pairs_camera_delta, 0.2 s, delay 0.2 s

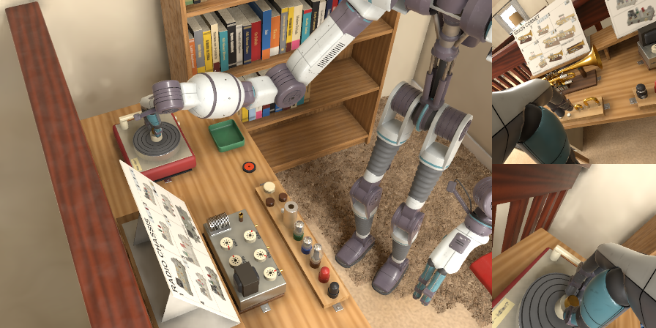R -298 -117 1789, 0 65 76, -47 -67 58, 16, tips 22 39 153, 33 76 155, 9 74 154. L 468 277 1342, 1 66 75, 68 -55 48, 119, tips 21 14 152, 30 -130 154, 6 -130 154. Base. Camera 1404, 0 -66 -75

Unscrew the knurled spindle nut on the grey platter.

R: position x=-1 y=+0 z=+1 rotation rx=-0.3 ry=-24.4 rz=-28.1 grip=-15 thumb thumb_x=+1 thumb_y=+12 thumb_z=-3 index index_x=+0 index_y=-5 index_z=-2 middle middle_x=+0 middle_y=-5 middle_z=-2 | L: position x=+0 y=-1 z=+0 index index_x=+0 index_y=+0 index_z=+0 middle middle_x=+0 middle_y=+0 middle_z=+0 | base forward=+0 left=+0 turn_left=+0.0
